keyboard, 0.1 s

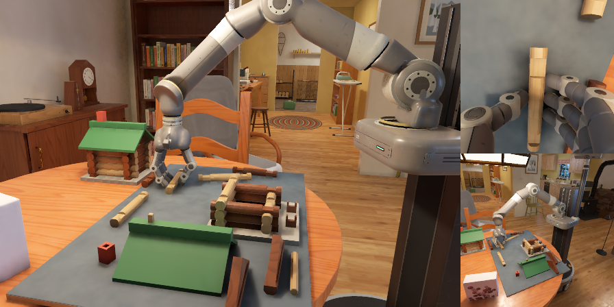R -176 367 1009, 0 100 0, -100 0 9, 21, tips 0 -25 176, 30 20 178, 0 20 178, -30 20 178. Base. Camera 404, 0 27 96, 100 -2 0

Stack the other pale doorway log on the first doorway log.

> r6 x17 thumb 0 5 -2 index 0 -2 -1 middle 0 -2 -1 ring 0 -3 -1
